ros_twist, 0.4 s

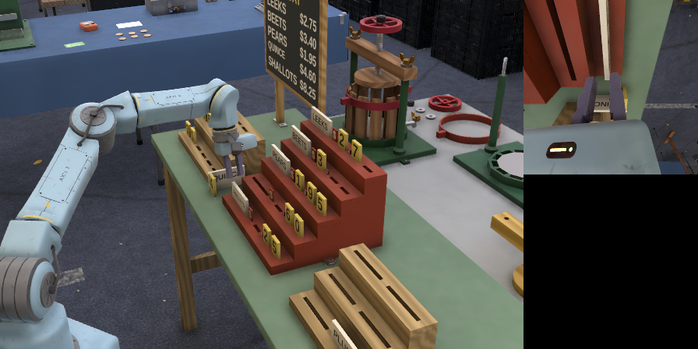R 683 -90 101, -13 -19 -97, -87 50 2, 20. Base. Camera -555 -861 893, 77 42 -48, 47 -88 -3

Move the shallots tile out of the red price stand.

twist: {linear: {x: -0.022, y: -0.028, z: -0.029}, angular: {x: -0.07, y: 0.00, z: -0.41}}
gripper: {position: 0.020}
cmd_vel: {linear: {x: 0.000, y: 0.000}, angular: {z: 0.000}}
